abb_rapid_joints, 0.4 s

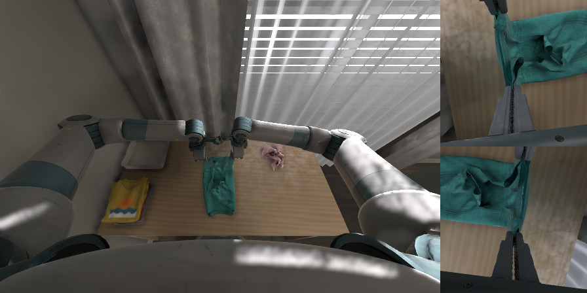R joints 59 28 -83 109 55 -86 -13, 534 -66 923, 12 7 -99, 99 3 12, 4. L joints 67 30 -96 112 -122 78 -2, 524 80 923, 13 -6 -99, -99 -4 -13, 4. Torso joints 876. Base. Head 0 54. Camera 129 0 1591, 58 0 -82, 0 -100 0
T_ROB_R: MoveAbsJ [58.7,27.6,-83.1,109.2,55.2,-86.2,-12.5], vmax, fine, tool0;
T_ROB_R: g_MoveTo 4.5;
T_ROB_L: MoveAbsJ [67.5,29.7,-95.5,112.1,-122.1,78.2,-1.5], vmax, fine, tool0;
T_ROB_L: g_MoveTo 3.5;
Set_torso [876.0];
Set_base [0.0,0.0,0.0];
Set_head [-0.1,54.5];

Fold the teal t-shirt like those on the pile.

T_ROB_R: MoveAbsJ [55.5,29.8,-85.4,122.3,47.4,-90.6,-2.7], vmax, fine, tool0;
T_ROB_R: g_MoveTo 2.3;
T_ROB_L: MoveAbsJ [64.6,30.5,-97.7,124.4,-131.3,84.0,9.8], vmax, fine, tool0;
T_ROB_L: g_MoveTo 2.1;
